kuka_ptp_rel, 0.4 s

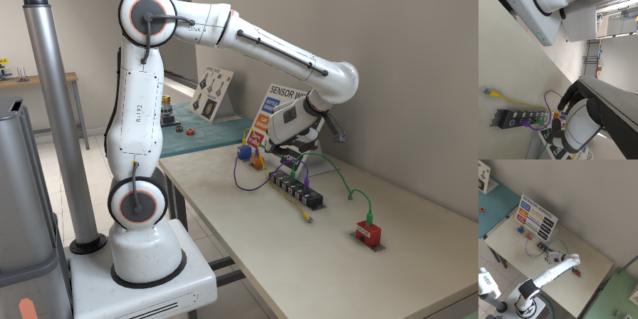R joints 12 4 112 13 103 139, 514 94 173, 50 50 -71, -81 56 -18, 11, tips 24 43 155, 25 90 157, 9 61 106, -14 57 94, -30 55 85. Torso joints 464. Base. Camera -37 -745 529, 38 85 -35, 90 -43 -4

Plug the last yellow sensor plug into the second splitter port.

PTP_REL {A1 -6.25, A2 1.97, A3 -7.30, A4 -16.50, A5 5.41, A6 7.82}
